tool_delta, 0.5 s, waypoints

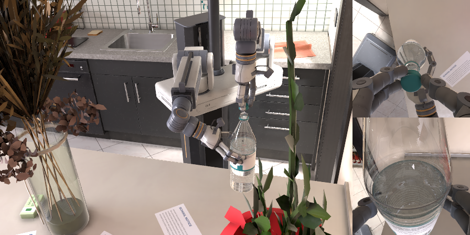R 160 753 984, 86 49 -16, -18 0 -98, 77, tips 0 -48 146, 12 46 146, -12 46 147. L 174 566 982, 1 100 -1, -49 0 -87, 20, tips 0 21 145, 12 -13 146, -12 -20 146. Camera 918, -5 52 85, 100 9 0

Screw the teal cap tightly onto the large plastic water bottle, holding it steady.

R501500499500500500486t500521498i500483498m500483499 L501499522501499500485t500483493i500511496m500517494
